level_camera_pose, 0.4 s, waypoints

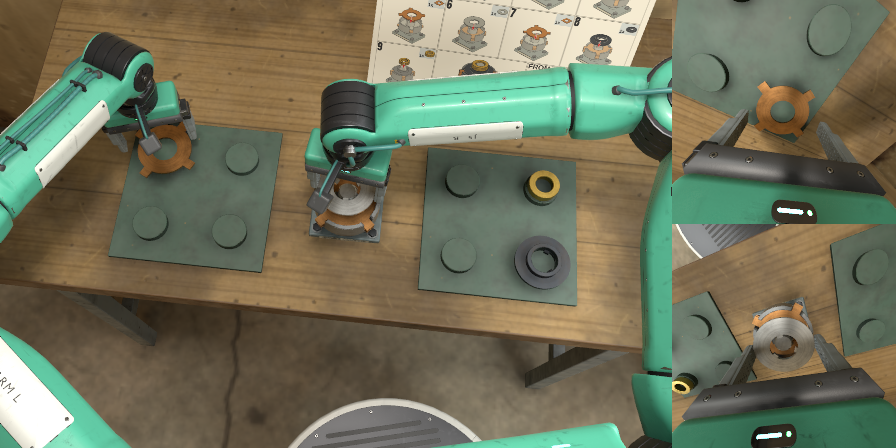R 15 937 400, 0 100 0, -97 0 24, 86. L -292 991 509, 0 100 0, -98 0 -21, 102. Camera 1049, 0 94 34, 100 0 0
R504734350500600500403500524086 L427748377500600500402500479102

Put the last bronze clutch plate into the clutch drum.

R504735350500600500403500524078 L428749377
